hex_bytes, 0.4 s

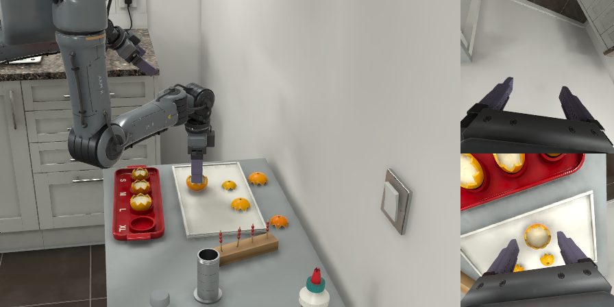R -68 788 1468, 0 100 0, -5 0 100, 78. L -244 606 1834, 56 66 49, -42 -28 86, 94. Base. Camera 854, 1 45 89, 100 -3 0

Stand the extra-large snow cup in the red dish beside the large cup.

80180494B8017FF81C2B8800800800800800800000800800800
